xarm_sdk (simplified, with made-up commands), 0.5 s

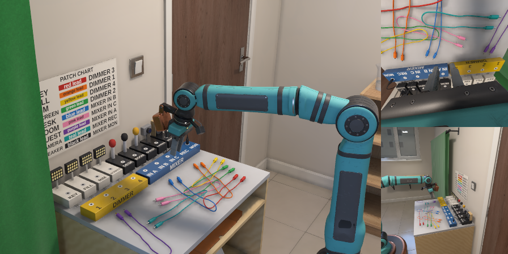R 551 366 188, 18 10 -98, -50 87 -1, 26. Camera -710 1126 949, 76 -50 -41, -54 -84 2
arm.set_servo_cartesian([551.5, 365.9, 187.6, -179.7, 12.1, -150.2])
arm.set_gripper_position(204)

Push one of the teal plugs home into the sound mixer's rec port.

arm.set_servo_cartesian([449.1, 424.5, 202.8, -179.9, 2.8, -156.8])
